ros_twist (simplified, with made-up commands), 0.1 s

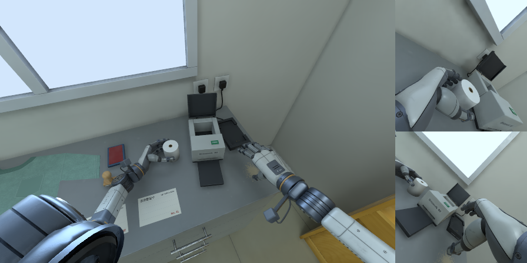R 459 -4 140, 41 41 -82, 46 68 57, 93, tips 15 -7 124, 21 101 125, 4 101 125, -12 101 121, -28 101 104. L 440 322 56, 70 -70 -15, -71 -71 0, 82, tips 15 2 125, 21 -96 125, 4 -95 125, -13 -96 121, -27 -93 108. Camera 112 33 641, 61 28 -74, 42 -91 0

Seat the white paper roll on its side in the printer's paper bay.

right_twist: {linear: {x: 0.000, y: 0.000, z: 0.000}, angular: {x: 0.00, y: 0.00, z: 0.00}}
right_gripper: {position: 0.093}
right_thumb: {thumb_x: 0.000, thumb_y: 0.000, thumb_z: 0.000}
right_index: {index_x: 0.000, index_y: 0.000, index_z: 0.000}
right_middle: {middle_x: 0.000, middle_y: 0.000, middle_z: 0.000}
right_ring: {ring_x: 0.000, ring_y: 0.000, ring_z: 0.000}
right_little: {little_x: 0.000, little_y: 0.000, little_z: 0.000}
left_twist: {linear: {x: 0.011, y: -0.014, z: -0.015}, angular: {x: -0.02, y: 0.03, z: -0.04}}
left_gripper: {position: 0.082}
left_thumb: {thumb_x: 0.000, thumb_y: 0.000, thumb_z: 0.000}
left_index: {index_x: 0.000, index_y: 0.000, index_z: 0.000}
left_middle: {middle_x: 0.000, middle_y: 0.000, middle_z: 0.000}
left_ring: {ring_x: 0.000, ring_y: 0.000, ring_z: 0.000}
left_little: {little_x: 0.000, little_y: 0.000, little_z: 0.000}
